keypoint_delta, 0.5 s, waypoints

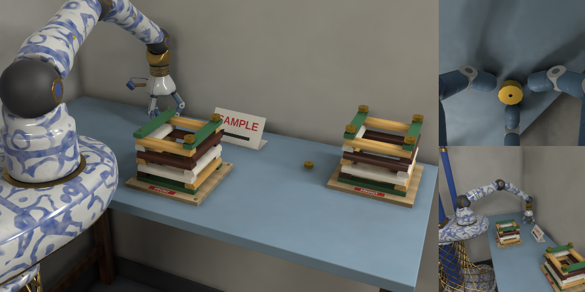R -181 661 1469, 0 100 0, 44 0 90, 37, tips 0 -26 132, 23 13 132, -23 13 133. Base. Camera 1463, 0 46 89, 100 0 0

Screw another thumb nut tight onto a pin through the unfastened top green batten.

R500500500505500509496500490t500505500i496498500m504497500 B500500500
